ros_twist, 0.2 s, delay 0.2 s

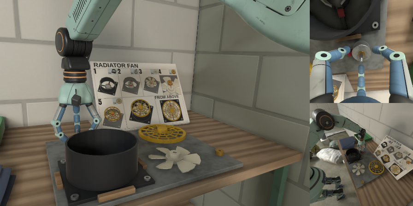R 568 149 69, -1 -1 -100, 60 80 -1, 61, tips 0 -39 146, 33 19 146, -33 19 146. Camera -58 233 299, 86 -46 -21, -46 -89 5

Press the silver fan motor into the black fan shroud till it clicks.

twist: {linear: {x: 0.002, y: 0.001, z: -0.026}, angular: {x: 0.00, y: 0.00, z: 0.12}}
gripper: {position: 0.065}
thumb: {thumb_x: 0.000, thumb_y: -0.013, thumb_z: 0.005}
index: {index_x: 0.024, index_y: 0.014, index_z: 0.004}
middle: {middle_x: -0.020, middle_y: 0.011, middle_z: 0.006}
